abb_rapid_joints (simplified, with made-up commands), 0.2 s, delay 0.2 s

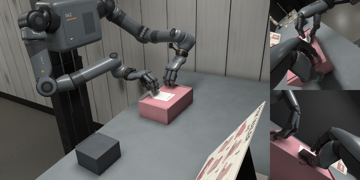R joints 11 14 -56 111 125 65 -110, 502 72 107, 69 2 -72, 72 2 69, 13, tips 17 31 124, 25 60 125, 6 60 125, -14 60 121. L joints 21 43 -18 98 84 -87 -58, 509 211 94, -9 -3 -100, -3 100 -3, 47, tips 17 -15 124, 26 -78 125, 6 -79 124, -15 -79 121. Torso joints 693. Base. Camera 1158 -808 627, -60 68 -43, 77 63 -8
T_ROB_R: MoveAbsJ [10.5,14.1,-55.7,110.7,124.6,65.0,-110.1], v10, fine, tool0;
T_ROB_R: g_MoveTo 13.3;
T_ROB_R: Set_thumb [17.1,30.6,123.5];
T_ROB_R: Set_index [24.7,60.4,124.8];
T_ROB_R: Set_middle [5.6,60.4,124.7];
T_ROB_R: Set_ring [-13.8,60.4,121.4];
T_ROB_L: MoveAbsJ [20.8,42.8,-18.1,97.6,84.1,-86.9,-58.4], v10, fine, tool0;
T_ROB_L: g_MoveTo 47.1;
T_ROB_L: Set_thumb [17.0,-14.9,123.8];
T_ROB_L: Set_index [26.4,-78.4,124.7];
T_ROB_L: Set_middle [5.6,-78.7,124.3];
T_ROB_L: Set_ring [-15.4,-78.7,121.3];
Set_torso [693.0];
Set_base [0.0,0.0,0.0];

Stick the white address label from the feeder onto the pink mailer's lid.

T_ROB_R: MoveAbsJ [10.3,14.0,-56.0,110.3,124.2,65.0,-109.6], v20, fine, tool0;
T_ROB_R: g_MoveTo 0.4;
T_ROB_R: Set_thumb [17.1,36.9,123.5];
T_ROB_R: Set_index [23.5,51.9,124.8];
T_ROB_R: Set_middle [5.6,52.8,124.8];
T_ROB_R: Set_ring [-12.5,51.8,121.4];
T_ROB_L: MoveAbsJ [21.4,42.4,-19.4,96.1,83.1,-86.9,-58.3], v30, fine, tool0;
T_ROB_L: g_MoveTo 49.5;
T_ROB_L: Set_thumb [17.3,-14.8,123.3];
T_ROB_L: Set_index [26.4,-78.5,124.7];
T_ROB_L: Set_middle [5.6,-83.6,128.3];
T_ROB_L: Set_ring [-15.4,-78.9,121.3];
